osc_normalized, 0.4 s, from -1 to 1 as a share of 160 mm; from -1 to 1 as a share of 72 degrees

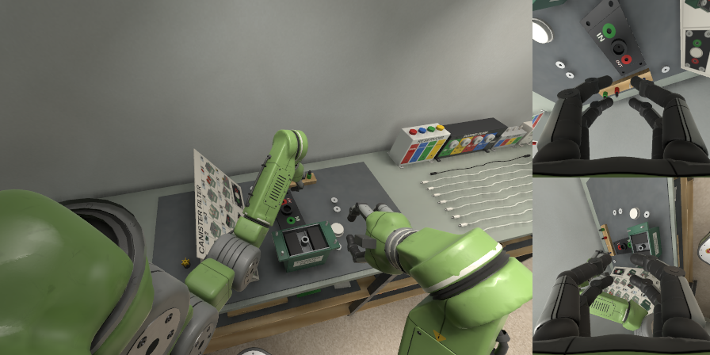R 408 -23 1212, 57 30 -77, -71 -29 -64, 25, tips 18 -20 147, 18 20 146, -18 20 147, -18 -20 147. L 623 218 1011, 32 9 -94, -20 98 2, 25, tips 18 20 147, 18 -20 147, -18 -20 147, -18 20 147. Base. Camera 103 37 1637, 60 31 -74, 46 -89 0

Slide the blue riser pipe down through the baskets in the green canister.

[-0.001, 0.002, 0.000, 0.000, 0.000, 0.000, 0.61, 0.000, 0.000, 0.000, 0.000, 0.000, 0.000, 0.000, 0.000, 0.000, 0.000, 0.000, 0.000, 0.451, 0.503, -0.042, 0.028, -0.080, 0.243, 0.61, 0.000, 0.000, 0.000, 0.000, 0.000, 0.000, 0.000, 0.000, 0.000, 0.000, 0.000, 0.000, 0.000, 0.000, 0.000]
